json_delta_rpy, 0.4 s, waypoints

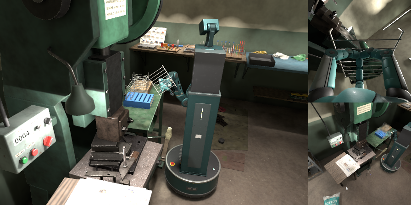R -187 311 1095, -95 14 29, 22 -38 90, 1, tips 0 -8 136, 7 4 137, -9 5 137. Base. Camera -1667 165 1754, 87 12 -47, 15 -99 3

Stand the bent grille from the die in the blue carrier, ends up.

{"arm": {"position": {"x": 26.1, "y": 38.5, "z": 1.8}, "rotation": {"roll": -17.8, "pitch": 11.4, "yaw": -9.4}, "grip": 0.00, "thumb": {"thumb_x": 0.0, "thumb_y": 3.2, "thumb_z": -2.5}, "index": {"index_x": -4.3, "index_y": -2.9, "index_z": -4.5}, "middle": {"middle_x": 6.0, "middle_y": -3.2, "middle_z": -3.8}}}
